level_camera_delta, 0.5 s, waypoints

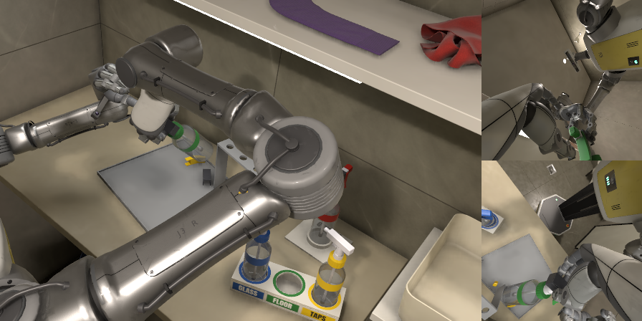R -95 610 853, 10 67 74, -54 66 -52, 17, tips 16 33 134, 25 66 135, 6 66 135, -11 47 60. L -175 606 926, 75 -1 -66, 42 78 47, 55, tips 11 -6 136, 16 -100 134, 6 -55 99, -12 -44 84. Base. Camera 976, 6 63 78, 99 -10 0

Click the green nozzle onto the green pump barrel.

R500500500500500500485t505530488i498485494m500485493r500500500 L500500500500500500549t495545479i508457478m501412513r500401525 B500500500
